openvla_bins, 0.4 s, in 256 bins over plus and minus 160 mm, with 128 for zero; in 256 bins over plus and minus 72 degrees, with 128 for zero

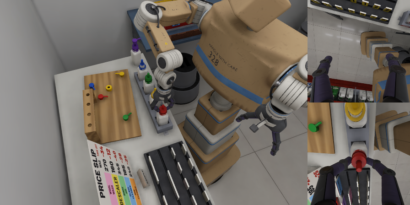R 43 29 1043, 0 57 82, 97 -20 14, 29, tips 0 -23 146, 0 23 146. L 343 109 738, 0 56 83, -57 -68 46, 126, tips 0 75 146, 0 -74 147. Base. Camera 1876, 0 -56 -83

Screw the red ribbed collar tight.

128 129 128 128 165 182 29 128 128 128 128 128 128 128 128 128 128 128 128 255 128 128 128 128 128 128 128 128 128
